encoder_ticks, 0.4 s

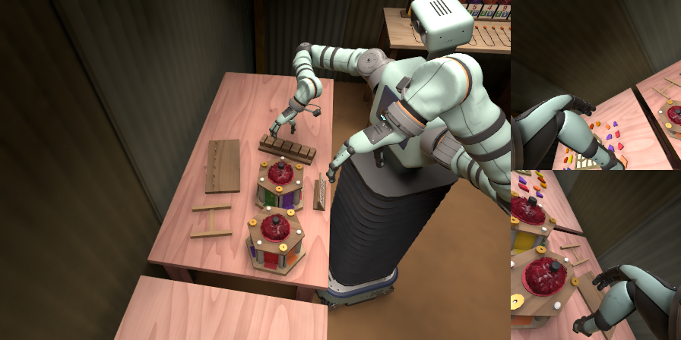R joints 49 67 -48 139 79 -103 105, 382 -189 1136, 0 0 -100, 100 8 0, 60, tips 12 3 105, 20 76 105, 5 76 105. L joints 119 86 -68 86 141 -122 72, 421 342 1529, 0 0 -100, -100 0 0, 81, tips 13 10 103, 18 -89 104, 3 -90 105. Torso joints 410. Base. Camera 685 683 1987, -13 -64 -76, -97 24 -3
2605,2814,1498,3630,2945,873,3240,60,12,3,105,20,76,105,5,76,105,3402,3025,1279,3028,3651,655,2865,81,13,10,103,18,-89,104,3,-90,105,410,0,0,2048

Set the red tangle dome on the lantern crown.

done
